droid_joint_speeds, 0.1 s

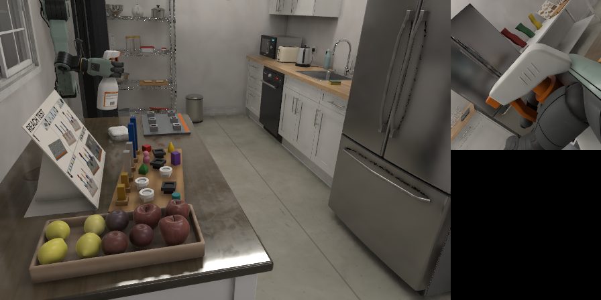R joints -61 12 118 74 -86 37, 65 501 1203, -98 9 -18, 10 99 -5, 5, tips 20 15 149, 25 38 119, 8 41 85, -11 34 83. Torso joints 723. Base. Camera 1104 1792 1462, -77 -51 -39, -57 82 4

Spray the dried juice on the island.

[-0.02, 0.35, -0.06, -0.71, -0.06, 0.14, 0.95, 0.000, 0.000, 0.000, 0.000, 0.000, 0.000, 0.000, 0.000, 0.000, 0.000, 0.000, 0.000, 0.000, 0.000, 0.000, 0.00]
